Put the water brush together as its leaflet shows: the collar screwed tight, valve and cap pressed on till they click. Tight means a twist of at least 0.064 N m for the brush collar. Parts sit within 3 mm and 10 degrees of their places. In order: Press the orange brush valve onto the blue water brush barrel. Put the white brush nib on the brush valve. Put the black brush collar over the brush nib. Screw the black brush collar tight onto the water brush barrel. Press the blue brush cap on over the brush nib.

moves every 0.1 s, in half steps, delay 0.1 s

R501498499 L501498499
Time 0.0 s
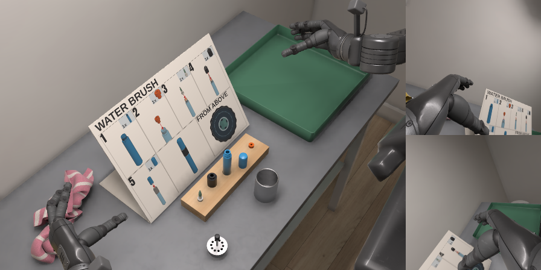C549 R548666464411540522529512595096t515488623i521606624m504606625r487607622l472604602e642673470 L446679361529528592589527464096t515512623i521394624m504394625r487393622l472396602e496738297

R503492497 L503490497e500492492
R504476496501500501500e493496502 L504476496501500501500e501476479
R506458494e489488500 L504456496e505456469
R506444497e486480500 L504444496e507440467
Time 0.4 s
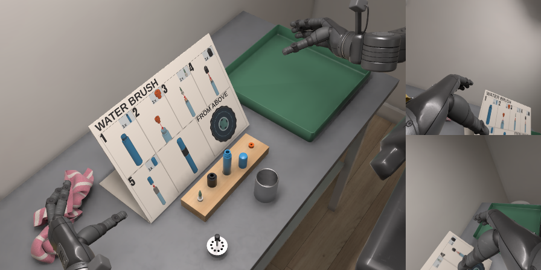C549 R548663464411539522529512595096t515488623i521606624m504606625r487607622l472604602e641672470 L446676361529528592589528464096t515512623i521394624m504394625r487393622l472396602e496736295

R504440499e489470497 L504440499e505432472
R501446499e490466496 L503446500e505436477
R500454500e496466496 L500452500e508444483
R499456499e496466496 L499458499e508448486
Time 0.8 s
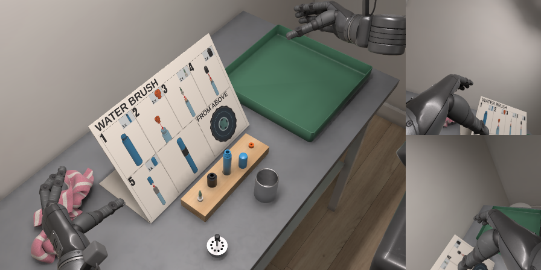C549 R549652464411539522529512595096t515488623i521606624m504606625r487607622l472604602e639667470 L447665361529528592589528464096t515512623i521394624m504394625r487393622l472396602e497724289

R500456500e496468496 L501458499e508448486
R500456500e496468496 L500458500e508448486
R500460500e496470496 L500460500e508448483
R500468500e499474496 L500468500e511452483
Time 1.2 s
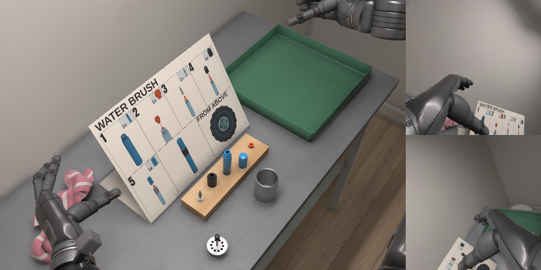C549 R548644464411539522529512595096t515488623i521606624m504606625r487607622l472604602e638661469 L446657361529528592589528464096t515512623i521394624m504394625r487393622l472396602e498713287

R499484501499500499500 L500484500499500499500e510468484
L500494500e506486491
Le501498496
L500498500
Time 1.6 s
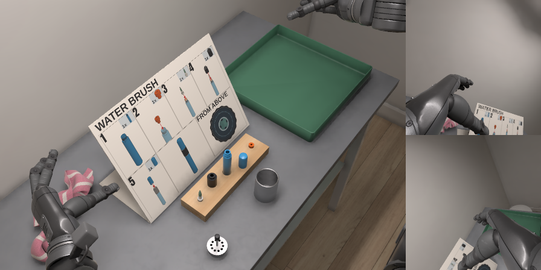C549 R548641464411540522529513595096t515488623i521606624m504606625r487607622l472604602e638657468 L446654361529528592589527464096t515512623i521394624m504394625r487393622l472396602e500707284

hold
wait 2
R500500497
R497504494497496500500
R494510489492492500500
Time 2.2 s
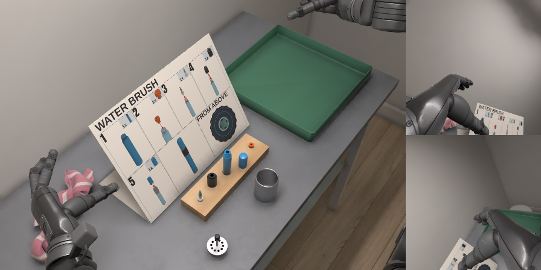C549 R548641464411540522529513595096t515488623i521606624m504606625r487607622l472604602e638657469 L446654361529528592589527464096t515512623i521394624m504394625r487393622l472396602e500707284

R490516485487490499500
R486522478484486499500
R481526471479482499500
R482530463475480500500
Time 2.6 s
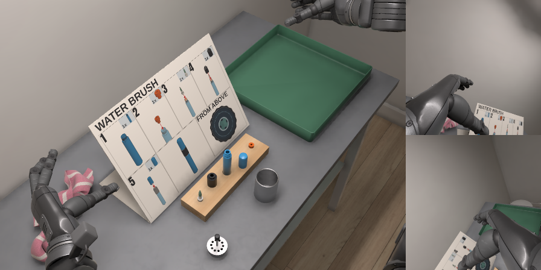C549 R545645461410542513523519595096t515488623i521606624m504606625r487607622l472604602e638658469 L446654361529528592589527464096t515512623i521394624m504394625r487393622l472396602e500707284

R481534456469478500500
R482534449463476501500e511510500
R482534441458474501500e513504498
R483532434452472501500
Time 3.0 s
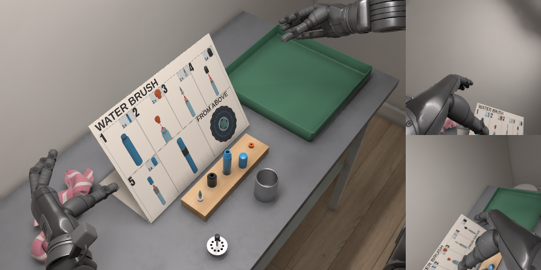C549 R541651452410542491509539592096t515488623i521606624m504606625r487607622l472604602e639660468 L446654361529528592589527464096t515512623i521394624m504394625r487393622l472396602e500707284

R488528427446472504500
R490520421441474504500e513514498
R496510415432476504500e518510498
R500498414427476504500e517510497
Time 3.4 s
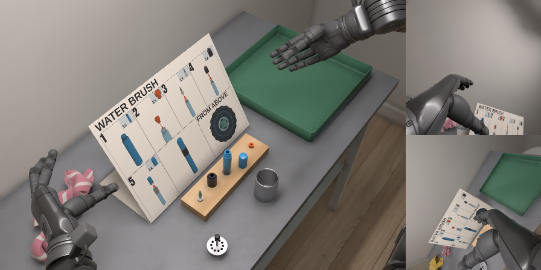C549 R538657437413532462493569572096t515488623i521606624m504606625r487607622l472604602e641663468 L446654361529528592589527463096t515512623i521394624m504394625r487393622l472396602e500707284

R504486415421480504500e520514497
R507470424417482506500e518516495
R509454433410486504500e521512495
R509442448405490503500e520512494
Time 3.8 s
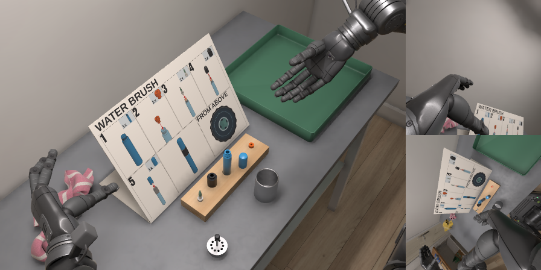C549 R539654420419503441484595527096t515488623i521606624m504606625r487607622l472604602e645665467 L446654361529528592589527464096t515512623i521394624m504394625r487393622l472396602e500706284

R508428463401496501500e520510494
R504420484398500499500e521514495
R502418507395504496500e517512494
R496416527392506493500e518512495
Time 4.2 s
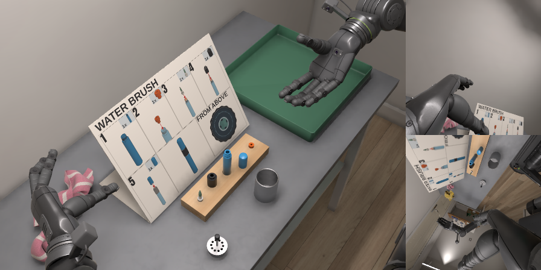C549 R540640412421465450483591462096t515488623i521606624m504606625r487607622l472604602e648667467 L446654361529528592589527464096t515512623i521394624m504394625r487393622l472396602e500707284

R491420544390510490500e515508496
R484426557384512488500e508506497
R477442567381514482500e506504500
R473464577379514475500
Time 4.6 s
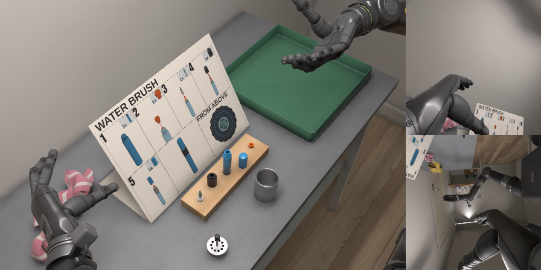C549 R537622423415447497484533407096t515488623i521606624m504606625r487607622l472604602e651668466 L446654361529528592589527464096t515512623i521394624m504394625r487393622l472396602e500707284

R470488582381514471500
R469514584384516468500
R470540582386516465500e494506500
R474564575390518461500e494506500
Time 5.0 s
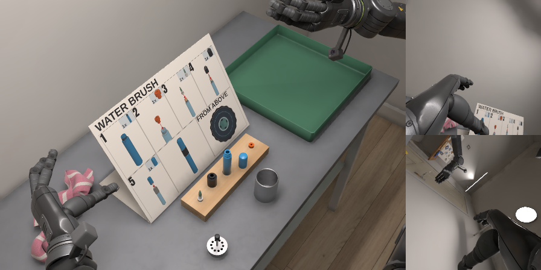C549 R532622439409475533475468409096t515488623i521606624m504606625r487607622l472604602e651668466 L446654361529528592589527464096t515512623i521394624m504394625r487393622l472396602e500707284

R480584564395518456500e494506500
R488598550402520455500
R498608534407520455500
R507612518414520453500
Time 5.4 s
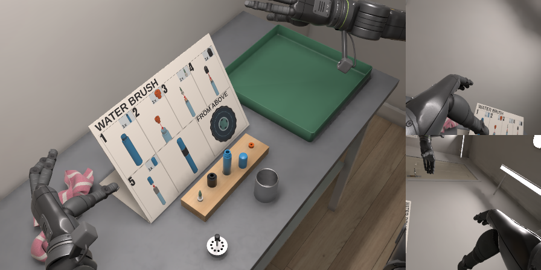C549 R527639453415531543450427453096t515488623i521606624m504606625r487607622l472604602e650669466 L446654361529528592589527464096t515512623i521394624m504394625r487393622l472396602e500706284

R516610504421520452500
R524606493430520452500
R531600483437518453500
R538590475444516454500
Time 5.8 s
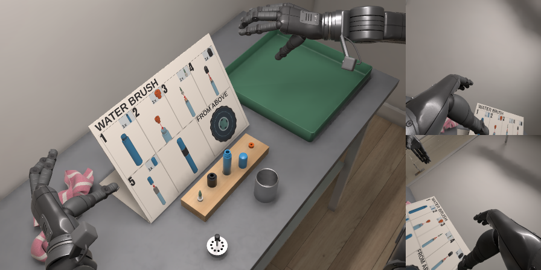C549 R530663454437574523424435502096t515488623i521606624m504606625r487607622l472604602e650669466 L446654361529528592589527464096t515512623i521394624m504394625r487393622l472396602e500706284

R542580471448514456500
R543566470456512460500
R542558471461512462500
R539546471470510465500
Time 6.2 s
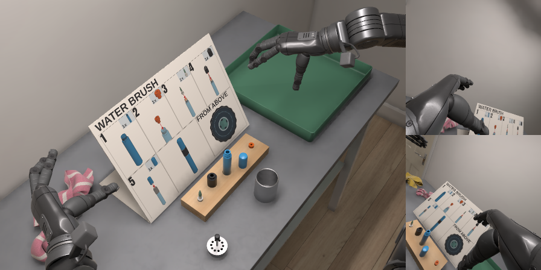C549 R540682447467594495410470531096t515488623i521606624m504606625r487607622l472604602e650669466 L446654361529528592589527464096t515512623i521394624m504394625r487393622l472396602e500706284

R536538474476508471500
R532528475480506475500
R527522481484504482500
R520514486488502486500
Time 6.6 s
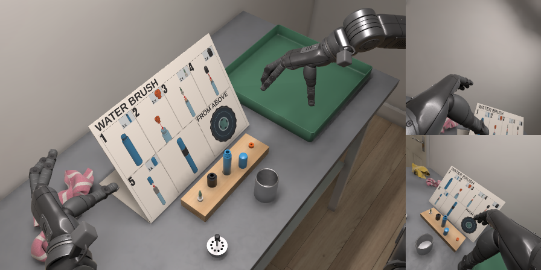C549 R547689442483597481408491538096t515488623i521606624m504606625r487607622l472604602e649669466 L446654361529528592589527464096t515512623i521394624m504394625r487393622l472396602e500706284

R513508493494502492500
hold
R501498499499500499500
hold
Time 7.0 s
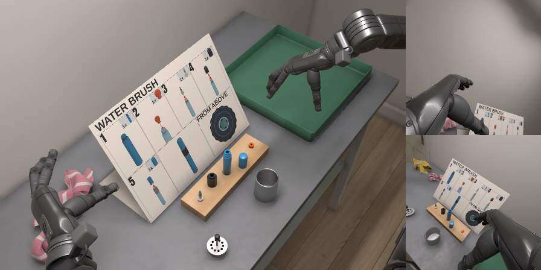C549 R550692440489597476408500540096t515488623i521606624m504606625r487607622l472604602e649669466 L446654361529528592589527464096t515512623i521394624m504394625r487393622l472396602e500706284

hold
R501498499
hold
R503498497
R503496497
hold
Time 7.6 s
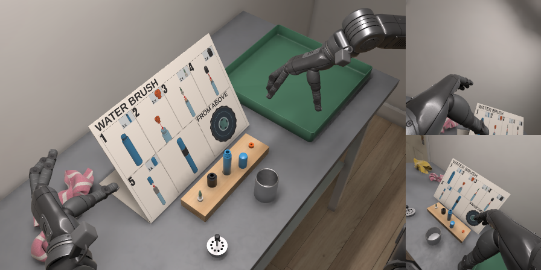C549 R550692440490596476408500540096t515488623i521606624m504606625r487607622l472604602e649669466 L446654361529528592589527464096t515512623i521394624m504394625r487393622l472396602e500706284

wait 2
Rm500499500
Ri498500500m500488501r500494501l500499501
Ri496500500m500457488r500467498l502482507
Ri495500500m501442464r502439474l505451500
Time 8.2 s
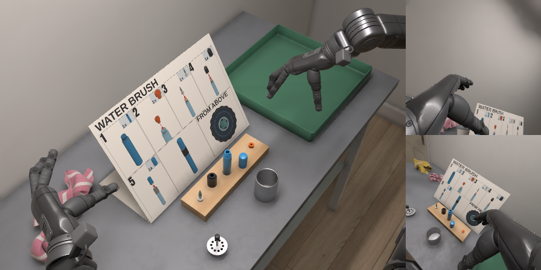C549 R550691440490596476408500540096t515488623i521606624m504603626r488605622l472604602e649669466 L446654361529528592589527464096t515512623i521394624m504394625r487393622l472396602e500706284

Rm502457455r502446453l507438474
Ri498500500m502481466r504471452l505458454
Rm501496486r502495473l504485462
Rm500498493r500499492l500501482
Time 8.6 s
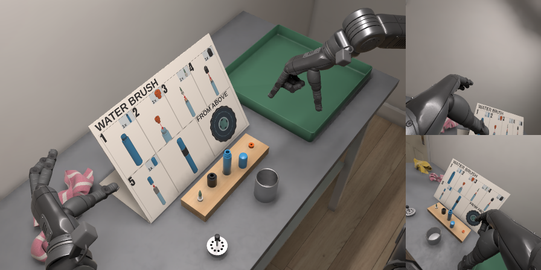C549 R550691440490596476408500540072t515488623i516604624m506545582r490541578l478539580e649669466 L446654361529528592589527464096t515512623i521394624m504394625r487393622l472396602e500706284

Rm500500496r500500498l500501494
Rm500500497r500500496l500500496
Li498500500m500512501r500507501l500501500
Rr500500498 Li496500500m500543488r500533498l502518507
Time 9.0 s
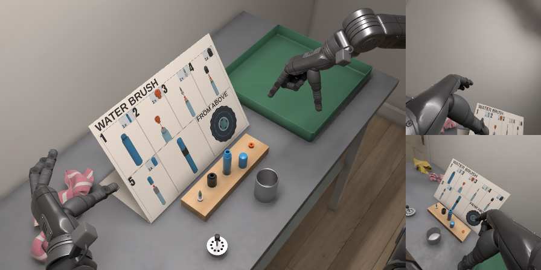C549 R550691440490596476408500540072t515488623i515606624m506543575r490540569l478539561e649669466 L446654361529528592589527464096t515512623i521394624m504394625r487393622l472396602e500706284

Li495500500m501558464r502561474l505549500
Lm502543455r502554453l507562474
Li498500500m502519466r504529453l505542454
Lm501504486
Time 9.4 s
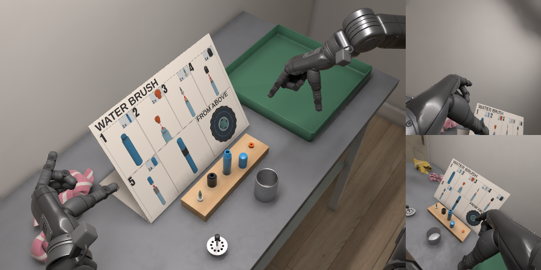C549 R550691440490596476408500540072t515488623i515606624m506543575r490540566l478539559e649669466 L446654361529528592589527464074t515512623i516396624m505452592r489454596l476447601e500706284

Lm500502493l501500481
Lm500500496r500500495l501499493
R500500500t500505501i500496501 L507504501t500495501i500505501m500500497r500499496
R494506500t500510502i500490502 L520512508497500500500t500490502i500510502
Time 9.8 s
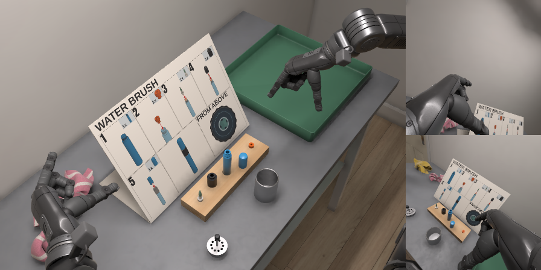C549 R550691440490596476408500540072t515488623i515606624m506543575r490540566l478539559e649669466 L446654361529528592589527464072t515512623i515395624m506457576r490460569l479461561e500706284

R489514503t500511501i500489501 L536526518494500497500t500488501i500512501
R485520504t500511499i500487496 L549536528491500497500t500487500i500513500
R483522506t500510494i500489491 L559546534489498497500t500490500i500511500
R480526506t500511488i500488484 L570552540487498496500t500489500i500512500
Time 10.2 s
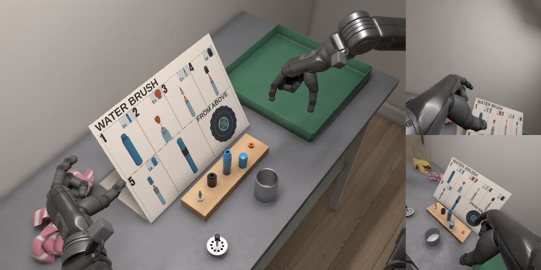C549 R548694441490596476408500540052t515500624i515591625m506543575r490540566l478539559e648671466 L452659364529531591589525463051t515499625i515409625m506456575r490460567l479460560e503710283

R476530507t501511484i501489486 L578560543487500496500t500488500i500512500
R473532507t501510488i501490492 L583564544486500495500t500489500i500512500
R469536509t501512493i501490498 L586566547486500495500t500490500i500512500
R466540509t500510498i500495500 L586564547486500495500t500491500i500505500
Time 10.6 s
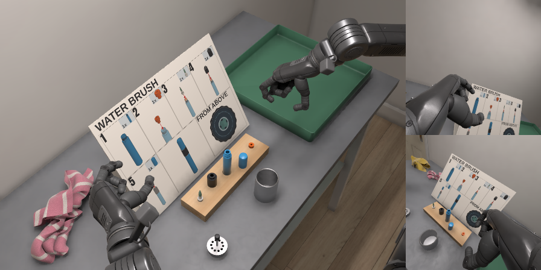C549 R543700442490596476408500540029t517515609i516576608m506543575r490540566l478539559e644674466 L466671372529538588590519462030t515485625i515424625m506456575r490460567l479460560e509717281

R466540512t500504499i501496500 L583564547484500496500t500491500i500505500
R468540510 L581566548484500496500t500498499i500506499r500500499
R470538508i500498500 L579570548484500496500t501485496i502520495m500500497r500500497l500500498
R470534508501500501500t500501500 L574574547486500495500t500499500i500501500m500500499r500500499l500501500
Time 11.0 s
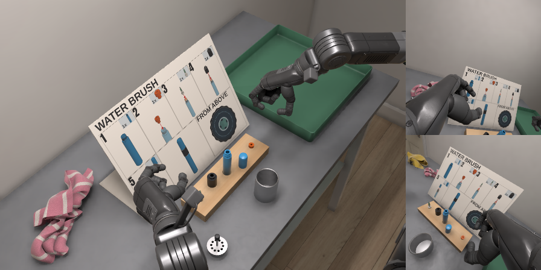C549 R537708444490596475408501540018t517523606i517569608m506543575r490540566l478539559e639678466 L482684382530546584591512461016t515475625i516432625m506457574r490460566l479460560e516723284

R473530507t500501500 L566578547486500495500t501487497i501509497m500500499r500500499l500500499
R475530506t500503499i501496498m500500499r500500499l501501499 L553584549486500495500t499504501i498491502m500500502r500500501l500500501
R477526506t500501500i500500499m500501500l501500500 L533584546486500497500t499504501r500500501l500500501
R480522506t501502500i500501500m500501500 L511578541489500497500t499507502m500500501
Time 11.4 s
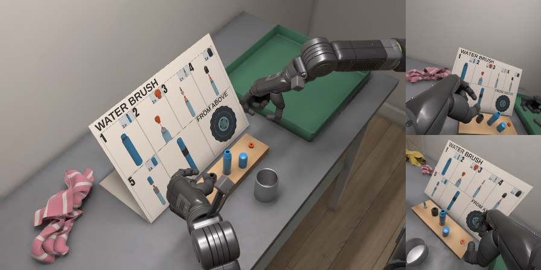C549 R531715446490596476408500539016t517524606i517567608m506543574r490540566l479539559e634682466 L495700392532553579592505460002t516466622i516442623m506457573r490460565l479461559e524730289

R483518503m500500501l500500501 L491572533489498497500
R484518502 L479560524
R487514502 L478548517
R490512502 L482536510500500500500
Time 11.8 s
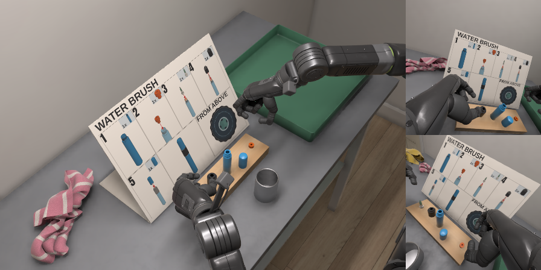C549 R527719447490597476408500539015t518526606i517568607m506544575r490540566l479539560e632685465 L495715399532558575592500461013t515473624i515434625m506456574r490460566l479461560e528732292

R493506502m500500499 L487522507
L494510503
R499498499
hold
